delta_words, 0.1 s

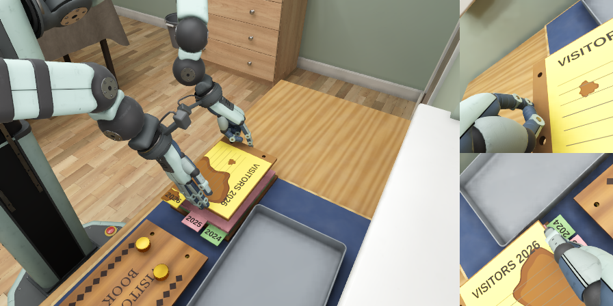R -39 441 448, 67 39 64, 2 84 -54, 26, tips 46 87 62, 22 121 81, 3 130 83, -15 124 79. L 2 512 591, -4 100 -7, -100 -4 8, 0, tips 27 -66 79, 22 -93 102, 4 -34 54, -8 -31 49. Base. Camera 595, 0 68 73, 100 -1 0

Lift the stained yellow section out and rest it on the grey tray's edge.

R right 3 up 4 away 8 tipaway 2 tipright 1 close 15t500500500i500501499m498489511r503489512 L left 3 up 1 near 6 cw 1t500501501i509511502m500501500r500500501 B500500500
